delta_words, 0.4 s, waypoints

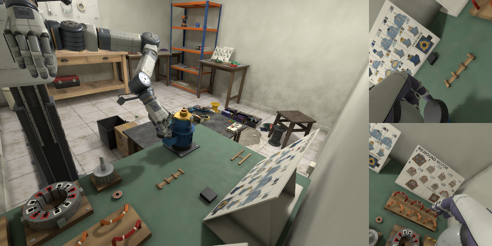R -354 108 462, 1 100 0, 59 0 -81, 96, tips 15 -12 123, 21 106 124, 4 106 125, -13 107 122, -28 104 102. L -76 391 625, 20 97 16, -64 0 77, 25, tips 15 -19 124, 15 -74 125, 6 -45 63, -10 -42 56, -22 -41 51. Base. Camera 537, 3 48 88, 100 -6 0

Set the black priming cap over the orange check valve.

R right 0r500500500 L right 67 up 84 away 56 ccw 16 close 15t501481496i502519496m500500500r500500500l501501500 B500500500
